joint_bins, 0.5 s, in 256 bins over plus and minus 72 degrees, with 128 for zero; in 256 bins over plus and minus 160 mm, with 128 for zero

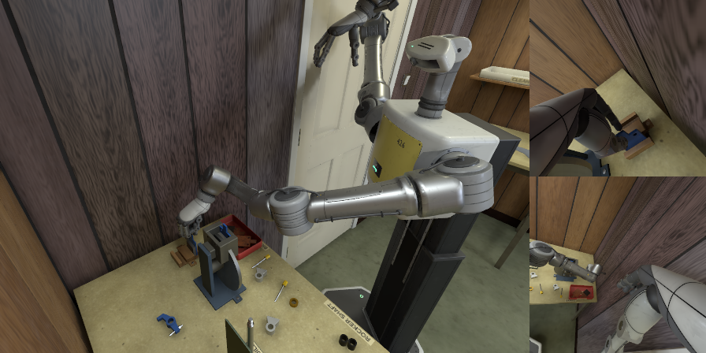R joints 29 131 36 117 -47 91 -129, 256 -222 653, 0 0 -100, 100 0 0, 104, tips 9 -10 133, 25 112 135, 7 113 135, -11 113 131. L joints 75 4 -84 55 43 -84 109, 752 -71 94, 0 0 -100, -82 -58 0, 5, tips 16 -35 134, 17 -66 136, 7 -47 80, -11 -44 71. Torso joints 782. Base. Camera 589 696 817, -10 -84 -53, -99 10 3

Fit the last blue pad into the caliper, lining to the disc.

128 128 128 128 128 128 128 255 128 128 128 128 128 128 128 128 128 128 128 128 128 127 128 127 128 129 128 0 129 123 128 129 133 128 128 128 128 128 128 128 128 128 128 128
